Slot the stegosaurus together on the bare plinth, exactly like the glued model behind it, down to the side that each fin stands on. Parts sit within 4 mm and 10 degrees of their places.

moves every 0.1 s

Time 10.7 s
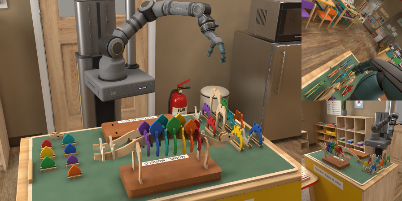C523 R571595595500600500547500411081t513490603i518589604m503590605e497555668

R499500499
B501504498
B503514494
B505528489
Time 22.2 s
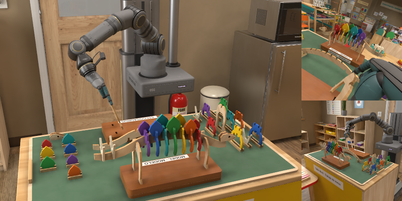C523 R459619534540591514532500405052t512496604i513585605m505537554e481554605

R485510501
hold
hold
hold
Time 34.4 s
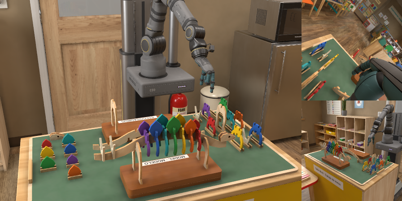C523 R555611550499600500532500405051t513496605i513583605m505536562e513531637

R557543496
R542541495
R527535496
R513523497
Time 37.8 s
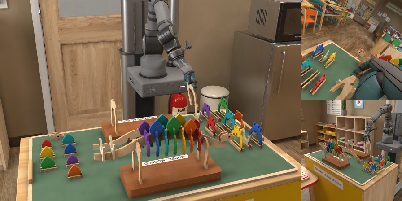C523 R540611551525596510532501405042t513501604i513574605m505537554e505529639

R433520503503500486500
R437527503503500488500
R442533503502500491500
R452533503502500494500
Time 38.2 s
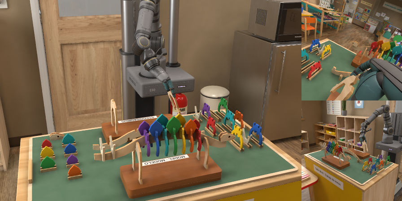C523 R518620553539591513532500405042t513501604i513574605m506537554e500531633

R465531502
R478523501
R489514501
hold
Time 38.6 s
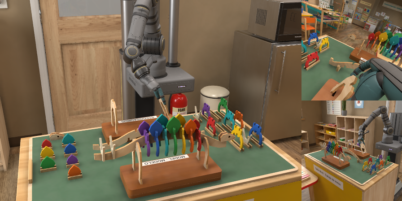C523 R510627553541590514532500405042t513501604i513574605m505537554e496534627

hold
hold
hold
R499503499499501500500
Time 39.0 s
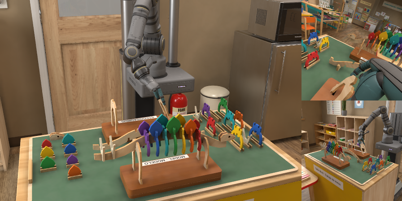C523 R510627553541590514532500405042t513501604i513574605m505537554e496534627

R497505498
R496506498t501507501i500493500
R495505498
R496503498499500501500
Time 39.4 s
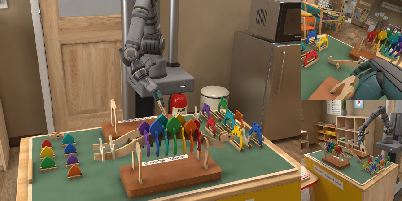C523 R509629553541590513531499405042t513501605i513574605m506537554e495534625

R497502499499500503500
R503499500497500509500
R509497502495500515500
R513495504494500518500
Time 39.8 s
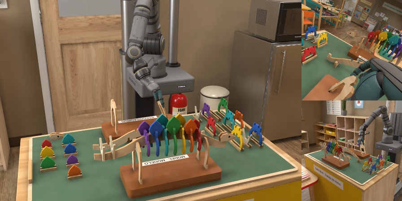C523 R510629553531594509531499405042t513501605i513574605m506537554e497533627

R514496505494500519500
R513497504494500517500
R512499504495500516500
R511500503495500514500
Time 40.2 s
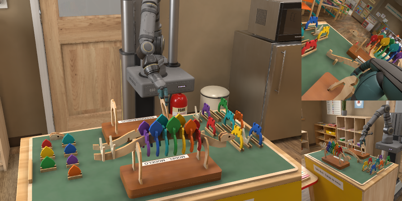C523 R513628554515599504531499405042t513501605i513574605m506537554e501531634

R510501503496500513500
R507502502497500509500
hold
hold
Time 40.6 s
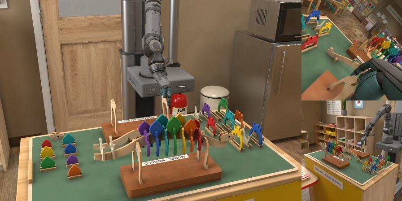C523 R515628555503600499531498405042t513501605i512574605m505537554e502530637

hold
hold
R500498500
R500495500
R500495500
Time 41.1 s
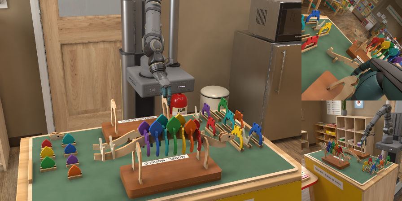C523 R515628555503600499532499405042t513501605i512574605m505537554e502530638

hold
hold
hold
Rt499507500
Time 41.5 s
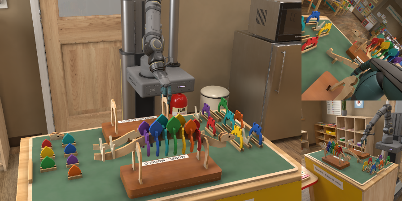C523 R515627555503600500531499405042t513501605i513574605m505537554e502529638

hold
R500498500
R500496500
R500495500
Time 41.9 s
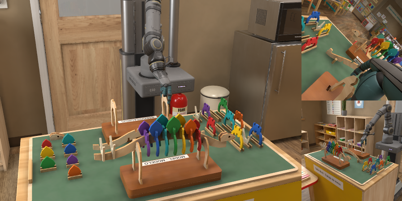C523 R515626555503600500532499405042t512501605i513574605m506537554e503529639

hold
hold
hold
hold
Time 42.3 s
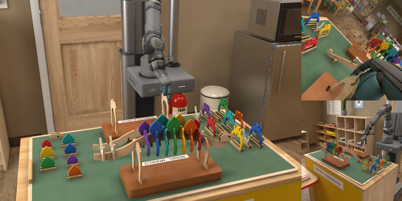C523 R515625555503600500532499405042t512502605i513574605m505537554e503529639

R496498498502500493500
R492496497505500486500
R488497495506500479500
R487499495507500477500
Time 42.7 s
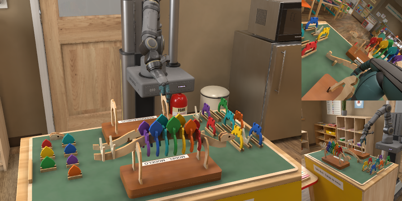C523 R514625555511599503531499405042t512502605i513574605m506537554e501530637

R487504495506500477500
R488507496506500480500
R492506497504500486500
hold
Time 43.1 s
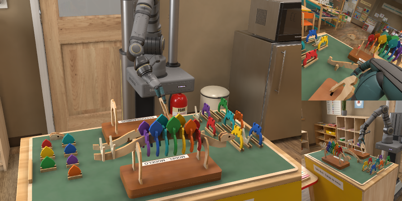C523 R511626553535593510531498405042t512502605i513574605m506537554e498532629

R498501499
R499500499500501499500
hold
hold
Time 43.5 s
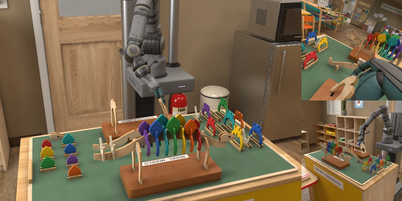C523 R511626553539592511530498405042t512502605i513574605m505537554e497533628

R500500500500500500500
R500501500
R499504500
R498506499t501507500
R498506499
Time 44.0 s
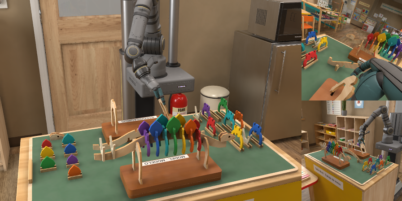C523 R510627553539592511530498405042t512502604i513574605m506537554e497533628

R498505499
R497503499
R497503499500500501500
R496502498500500502500
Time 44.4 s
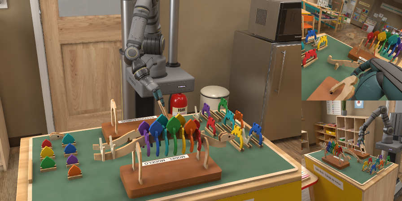C523 R510629553539592511531498405042t513502604i513574605m505537554e496534627

R500501499499500506500
R506498501497500512500
R512496504495500517500
R514495505494500519500
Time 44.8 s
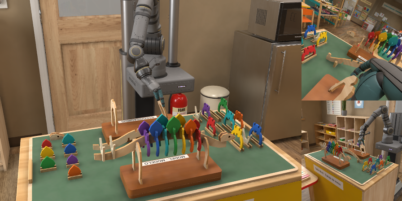C523 R510629553529595508531499405042t513502604i513574605m505537554e498532629

R513496504494500518500
R512498503494500516500
R511500503495500515500
R511501503495500514500
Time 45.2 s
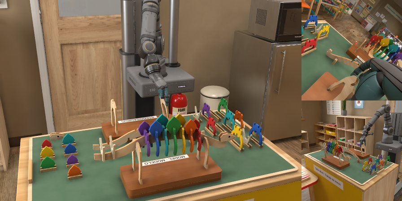C523 R514628554511599501531498405042t513502604i513574605m505537554e501530636

R509502503497500511500
R505502502498500507500
hold
hold
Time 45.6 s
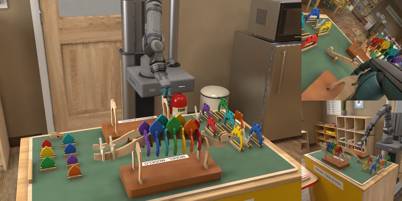C523 R515628555501600498531498405042t513502604i512575605m506537554e503530638

hold
hold
R500498500
R500495500
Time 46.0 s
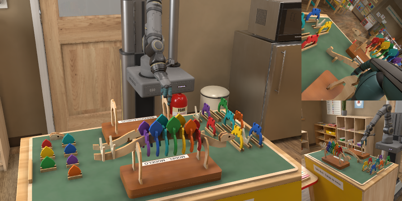C523 R515628555501600498531498405042t513502604i512575605m505537554e503530638

R500494500
hold
hold
hold
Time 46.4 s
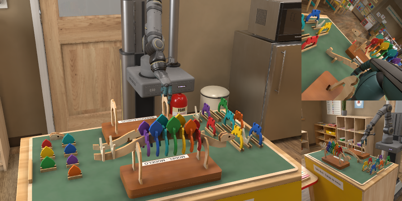C523 R516627555501600498531498405042t513502604i513574605m505537554e503529639

hold
R500498499
R500497499
hold
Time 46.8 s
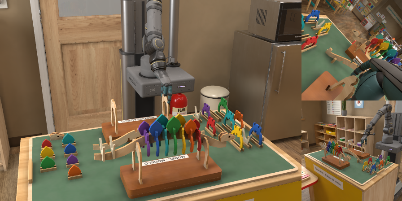C523 R516626555501600498531498405042t513502604i513574605m505537554e503529639

hold
hold
hold
R496497499502500493500
R492495497505500485500
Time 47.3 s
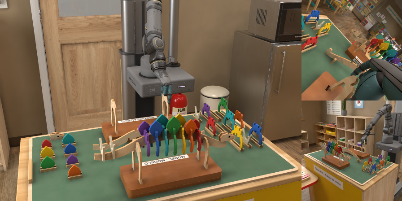C523 R516626555502600499531498405042t513502604i513574605m506537554e503529639

R488495496506500479500
R486498495507499476500
R486503495506499477500
R487506495505499479500
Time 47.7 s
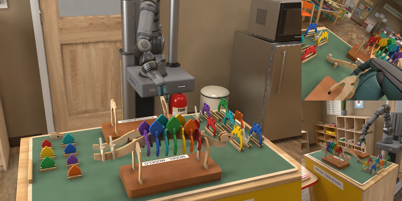C523 R512625554525597506531498405042t513502604i513574605m506537554e500531634

R491506496503500485500
R495504498502500492500
hold
hold
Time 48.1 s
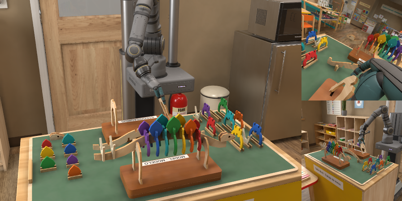C523 R511626553537592509531497405042t513502604i513574605m505537554e498533629

hold
R499502499
R498505499
R498506499
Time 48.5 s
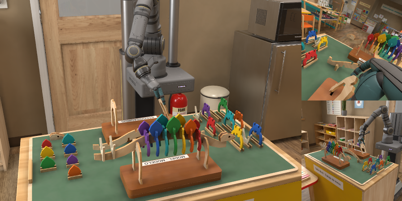C523 R510627553537592510531497405042t513502604i513574605m505537554e497533628

R498505499
R498504499
R497503499
R497503499500500501500
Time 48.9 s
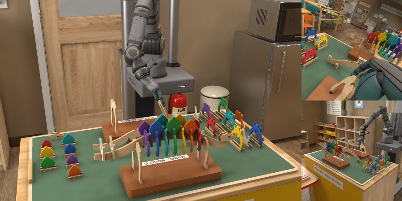C523 R510629553537592510531497405042t513502604i513574605m506537554e497533627

R497502499499500503500
R503500500497500509500
R509497502495500515500
R513496504494500518500
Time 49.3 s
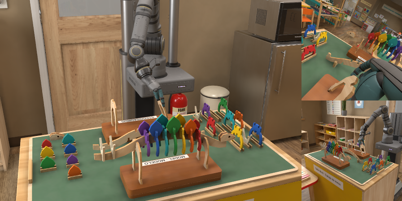C523 R510629553528596506531497405042t513502604i513574605m505537554e498533629

R514496505494500519500
R512497504495500518500
R511498504495500516500
R511500503496500514500
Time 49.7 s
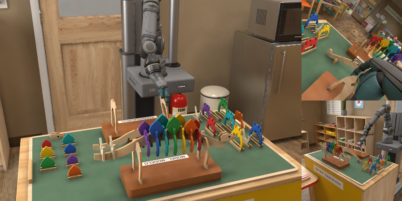C523 R513628554511599501532497405042t513502604i513574605m505537554e501530636

R510501503496500513500
R507501502497500509500
hold
hold
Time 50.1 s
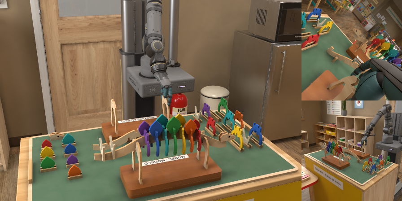C523 R516628555499600497532497405042t513502604i513574605m505537554e503530638

hold
hold
R504502501499500504500
R507504501498500507500
R509506501497500508500
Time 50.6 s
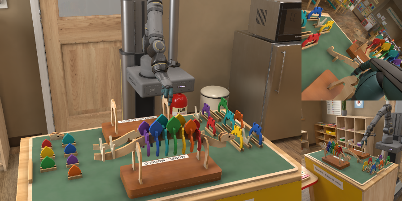C523 R516629555496600496532497405042t513502604i513574605m506537554e503529638

R507508501498500506500
R504508501499500504500
R501508501
Re501501496
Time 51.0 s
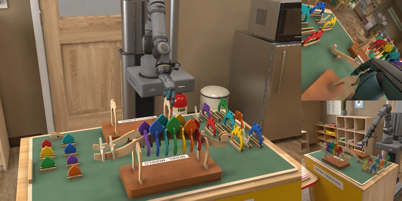C523 R518631556490599495532498405042t513502604i513574605m506537554e504530637

hold
hold
hold
hold
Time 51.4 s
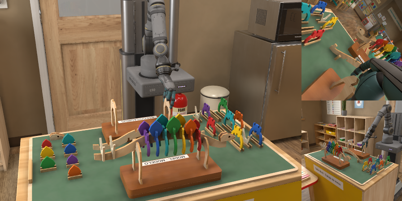C523 R518632556490599494532498405042t513502604i513574605m505537554e504530637

hold
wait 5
Rt500503500i501496500
R500500499500500499500t500501500i500499500
Rt500499500i500501500
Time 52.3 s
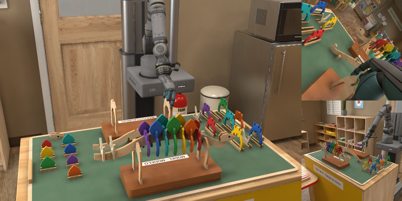C523 R518632556491599494532498405043t513501604i513575605m505537554e504530637

R500500499500500500500t500499500i500502500
Rt500498500i500502500
R500499500t500497500i500503500
R500496500t500496500i500506500m500499503
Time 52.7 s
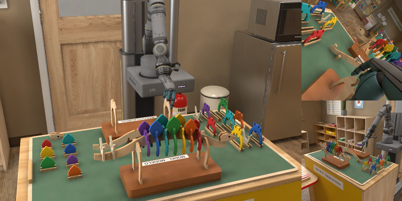C523 R518632556490599494532498405048t513498604i513578605m506537554e504530637

R500492500m500500505
R499489499m500500505e503498508
R500487499m500500505e505498511
R500480500e504500518
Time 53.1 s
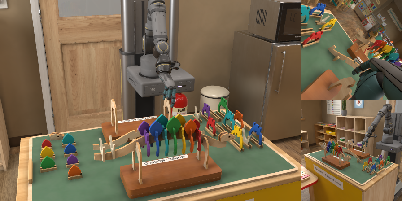C523 R518630556491599494533497406052t513496604i513583605m506537561e504529638

R499472499t500505500i500496500
R496470494t500510500i500491500m500500501
R492474485501501500500t500514500i500488500
R487480469502501499500t500513500i500488500
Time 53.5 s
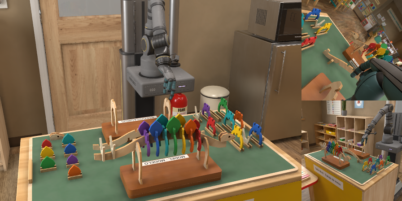C523 R517620553491599494532497405035t513507604i513572605m505537562e504528643

R483485454502500498500t500512500i500488500
R480492442502500496500t500511500i500488500
R478499436502500495500t500509500i500488500
R478507434502500495500t500508500i500495500
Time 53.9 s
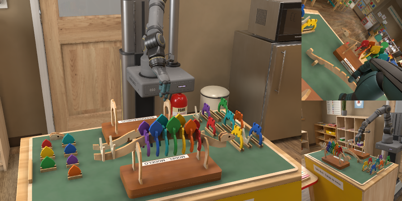C523 R511618536495600497532499405015t513520604i513557605m506537562e507532631

R478515435502500495500t500502500i500495500e503533438
R480524440502500495500t500503500
R482531447t500501500i500499500
R487532461t500504499i500495499m500500499
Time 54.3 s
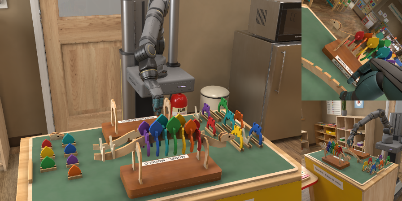C523 R505625517499600500532501405011t513523604i513555605m506537562e508542612

R492530476500500498500t500501500i500499500m499500500
R496520488t500501500i500498500
R498511495t500505499i501495499m500500499
Rt500501500i500499500m500500501
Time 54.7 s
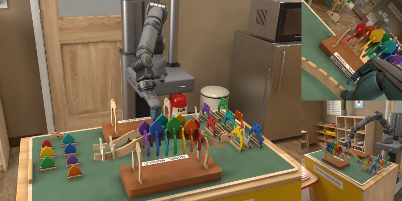C523 R504631513501600501532500405007t513525604i513551605m505537562e506549605

Ri500502500
Rm500500501
hold
R500504501
R501511501
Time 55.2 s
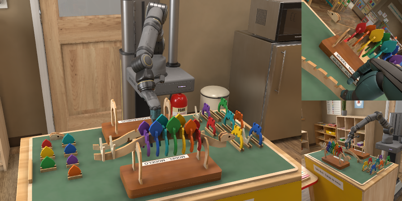C523 R504632513501600500532500405007t513525604i513553605m505537563e506549604

R501516501500500501500t500504500i500496500
R501518500
R500514500t500504500i500496500
R499509500t500504500i500496500
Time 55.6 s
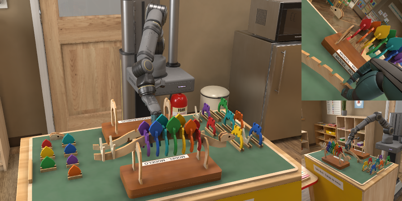C523 R504637513500600500532500405002t513529604i513549605m505537563e505551603

Ri501496500
Rt500503500i501496500
Rt500499500i500498500
Rt500504498i500496498m500500499
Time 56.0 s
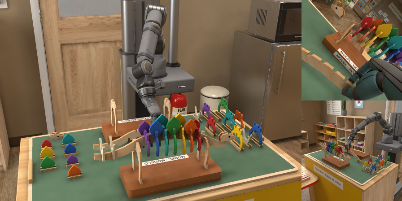C523 R504638513500600500532500405000t513530604i514547606m505537563e505551603

R500498500t501508497i501493497m500500497
R500491500
R500482500m500500497
R499471502m500500497
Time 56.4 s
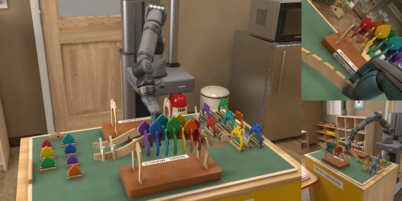C523 R504636513500600500532500405000t513531604i514546605m505537560e505550603

R497461506
R493454514m500500497
R488450524
R483453535
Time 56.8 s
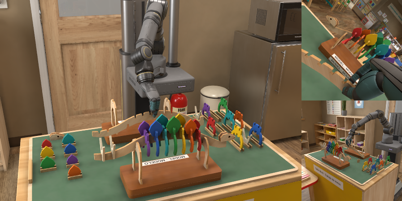C523 R503625515500600500532500405000t513531604i514546605m505537557e506544610

R479458543m500500498
R476466549
R474475553
R474485553m500501498
